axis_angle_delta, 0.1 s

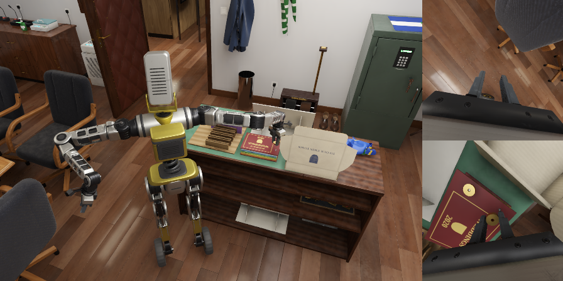R 45 -692 916, 0 0 -100, -97 -26 0, 26. L -210 485 971, 5 46 -89, 99 8 9, 33. Base. Camera -1320 79 2170, 75 -19 -63, -26 -97 -2

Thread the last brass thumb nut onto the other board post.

right position: -1.2 -1.5 -1.2; rotation: -0.80 0.39 0.46 0.4; gripper: 0.0
left position: 0.0 0.0 0.0
base: 0.0 0.0 0.0
